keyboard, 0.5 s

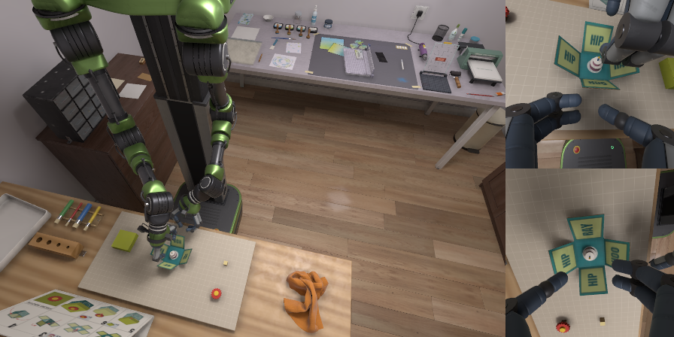R -332 1025 374, 0 100 0, 24 1 97, 56, tips 0 -37 135, 12 36 136, -12 36 136. L -286 1058 464, -26 79 -55, -95 -11 29, 20, tips 0 19 130, 12 -18 131, -12 -18 130. Base. Camera 1940, 0 81 59, 100 0 0

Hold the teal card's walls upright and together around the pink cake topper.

L> a10 f18 w10 k21 q2 j1
